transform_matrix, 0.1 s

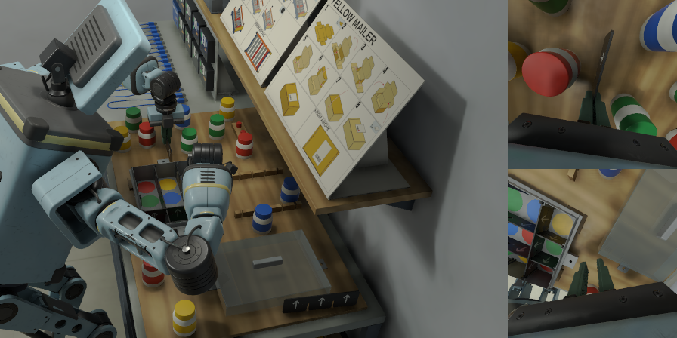R 335 -341 130, 0 0 -100, 34 -94 0, 18. L 490 116 50, 0 0 -100, 94 -35 0, 2. Base. Camera -316 -1271 1208, 51 59 -62, 79 -60 8
right matrix: 0.941 0.337 -0.002 0.335 0.337 -0.941 0.002 -0.341 -0.001 -0.003 -1.000 0.130; gripper: 0.018
left matrix: 0.351 0.936 0.001 0.490 0.936 -0.351 -0.001 0.116 -0.001 0.002 -1.000 0.050; gripper: 0.002
base: 0.000 0.000 0.000

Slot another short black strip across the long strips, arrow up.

left matrix: 0.352 0.936 0.001 0.490 0.936 -0.352 -0.001 0.116 -0.001 0.001 -1.000 0.055; gripper: 0.000
